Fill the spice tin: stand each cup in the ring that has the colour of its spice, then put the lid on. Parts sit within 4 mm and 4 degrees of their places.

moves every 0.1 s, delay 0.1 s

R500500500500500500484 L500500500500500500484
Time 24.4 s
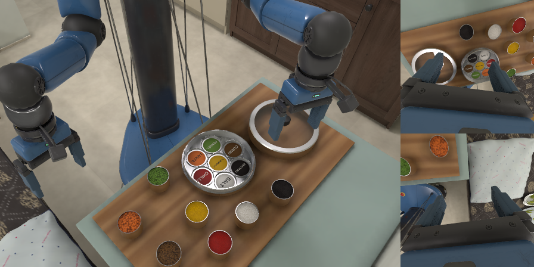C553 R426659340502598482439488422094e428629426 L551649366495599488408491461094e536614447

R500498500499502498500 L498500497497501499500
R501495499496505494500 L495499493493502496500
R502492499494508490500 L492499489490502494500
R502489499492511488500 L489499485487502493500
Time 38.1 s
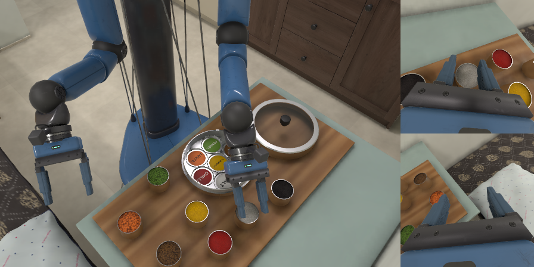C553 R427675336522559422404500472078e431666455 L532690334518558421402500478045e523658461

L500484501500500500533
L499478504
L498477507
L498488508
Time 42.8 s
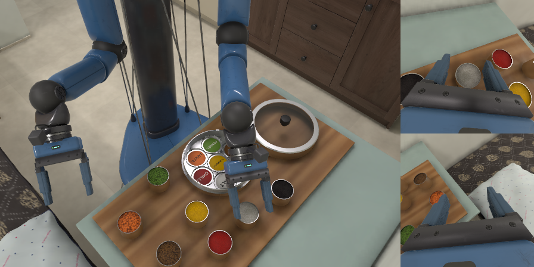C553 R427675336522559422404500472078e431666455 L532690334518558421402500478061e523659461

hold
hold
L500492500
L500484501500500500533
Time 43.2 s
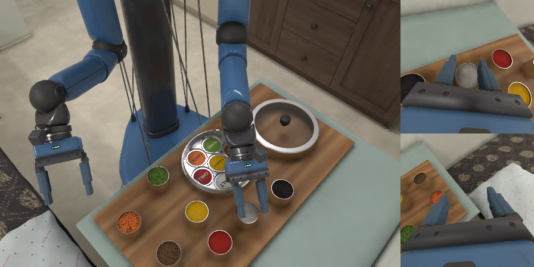C553 R427675336522559422404500472078e431666455 L532690334518558421402500478045e523659461

L499478504
L498477508
L498488508
L499501506
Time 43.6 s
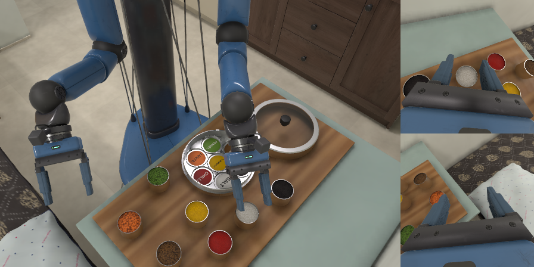C553 R427675336522559422404500472078e431666455 L531682336518558421402500478062e523659462

L500504503
L500502501
hold
hold
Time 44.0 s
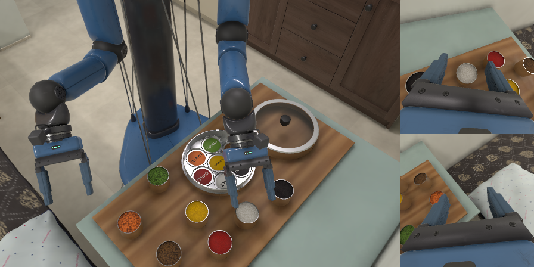C553 R427675336522559422404500472078e431666455 L531682338518558421402500478078e523660464

L501506498
L501512495
L501514493
L501512494
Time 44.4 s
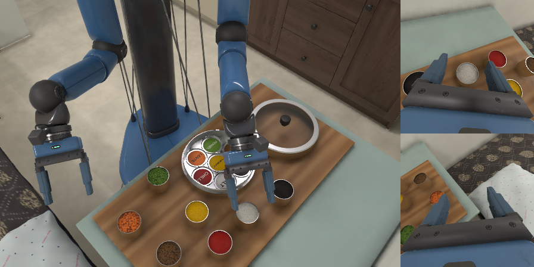C553 R427675336522559422404500472078e431666455 L531685337518558421402500478078e523659463

L501509496
L501506498500500500467
L501504499
L500502499
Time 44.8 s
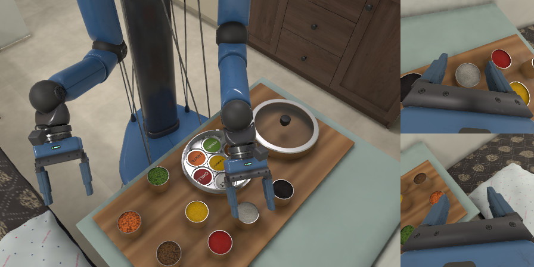C553 R427675336522559422404500472078e431666455 L532689335518558421402500478078e523659461

hold
hold
hold
hold
hold
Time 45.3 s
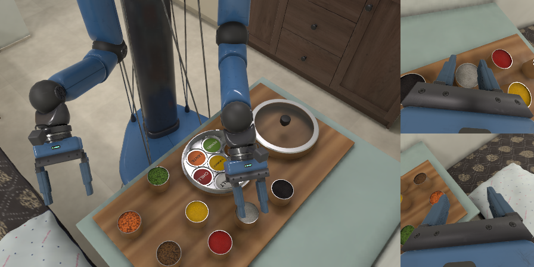C553 R427675336522559422404500472078e431666455 L532690334518558421402500478045e523659461

L500492501
L500484501500500500533
L499478504
L499478507
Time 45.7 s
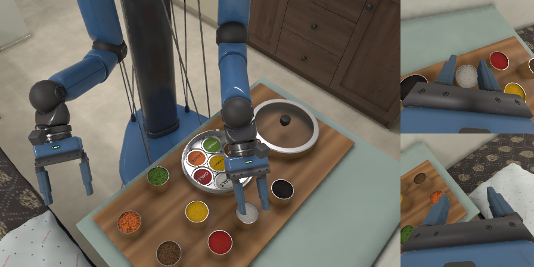C553 R427675336522559422404500472078e431666455 L532685335518558421402500478045e523659461

L498489508
L499501507
L500504504
hold
